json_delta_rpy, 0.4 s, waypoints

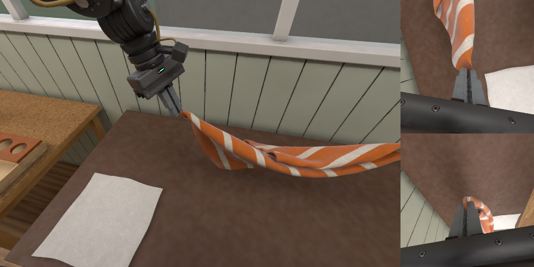R 437 -392 341, 9 36 -93, -99 8 -7, 3. L 475 124 341, -3 -34 -94, -85 51 -16, 4. Base. Head 9 46. Camera 130 12 627, 69 10 -72, 15 -99 0

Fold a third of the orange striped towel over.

{"right": {"position": {"x": 18.8, "y": -18.1, "z": -7.8}, "grip": 0.04}, "left": {"position": {"x": 18.8, "y": -14.8, "z": -7.8}, "rotation": {"roll": 0.0, "pitch": 0.0, "yaw": 0.1}, "grip": 0.03}}
